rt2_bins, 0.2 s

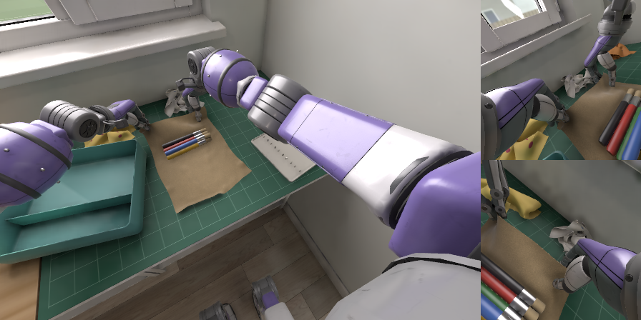R 680 -81 26, -25 3 -97, 93 30 -23, 10, tips 16 34 125, 21 59 126, 4 60 125, -13 60 122. L 659 89 68, 14 -23 -96, -93 30 -21, 0, tips 20 -42 126, 22 -54 127, 6 -41 122, -13 -47 122. Base. Head -23 56. Camera 152 -28 500, 51 -22 -83, -40 -92 0

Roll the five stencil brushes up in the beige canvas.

0 130 129 127 129 126 126 253 127 130 128 128 125 128 128 125 128 128 126 128 128 128 128 128 128 128 255 128 128 128 128 128 128 128 128 128 128 128 128 128 128 128 128 128
